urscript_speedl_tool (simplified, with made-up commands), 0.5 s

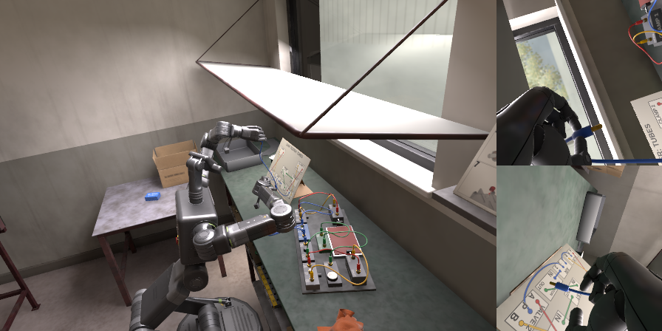R 26 882 1547, 70 47 54, -61 0 79, 13, tips 17 27 106, 17 67 108, 6 44 74, -9 40 66, -21 39 59. L 2 566 1518, 58 41 71, -78 0 63, 1, tips 18 -34 106, 19 -56 108, 6 -45 62, -10 -43 56, -22 -42 51. Base. Camera 1025, -6 42 90, 99 13 0

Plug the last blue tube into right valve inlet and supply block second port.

right: speedl(in_tool([0.000, 0.000, 0.000, 0.00, 0.00, 0.00]), a=5)
right: rq_move(218)
right: set_thumb([0.000, 0.000, 0.000])
right: set_index([0.000, 0.000, 0.000])
right: set_middle([0.000, 0.000, 0.000])
right: set_ring([0.000, 0.000, 0.000])
right: set_little([0.000, 0.000, 0.000])
left: speedl(in_tool([0.000, 0.000, 0.000, 0.00, 0.00, 0.00]), a=5)
left: rq_move(254)
left: set_thumb([0.000, 0.000, 0.000])
left: set_index([0.000, 0.000, 0.000])
left: set_middle([0.000, 0.000, 0.000])
left: set_ring([0.000, 0.000, 0.000])
left: set_little([0.000, 0.000, 0.000])
set_base([0.000, 0.000, 0.000])
